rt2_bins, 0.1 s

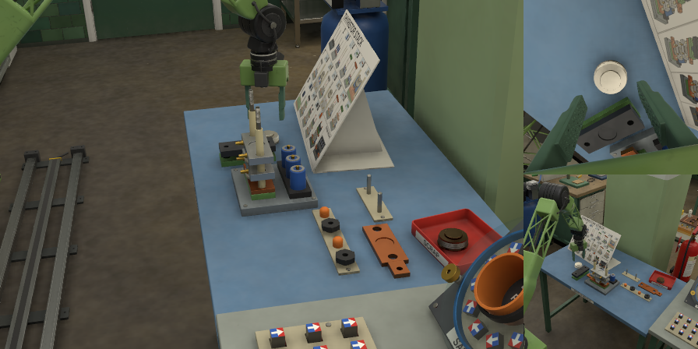R 830 270 75, -1 -1 -100, 94 -34 0, 68. Base. Camera 592 -1401 793, 11 88 -46, 99 -16 -5

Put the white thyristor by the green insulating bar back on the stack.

0 128 128 128 128 128 128 89 128 128 128
